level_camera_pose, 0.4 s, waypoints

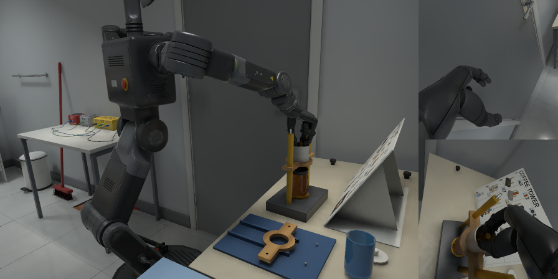R 282 280 924, 0 100 0, 93 0 37, 13, tips 14 32 124, 24 59 125, 6 61 125, -10 43 57, -22 42 51. L -110 85 1702, 0 100 0, -92 0 -38, 70, tips 15 -4 124, 24 -89 126, 6 -90 126, -10 -40 66, -22 -39 59. Base. Camera 503, -1 27 96, 100 5 0
R571570481500600500593500537013t500500500i500500500m500500500r500500500l500500500 L473521676500600500408500462070t500500500i500500500m500500500r500500500l500500500 B500500500

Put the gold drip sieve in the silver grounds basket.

R571569481500600500593500537020t500497500i500504500m501506500r500498508l500499506 L473521676500600500408500462071r500500499 B500500501
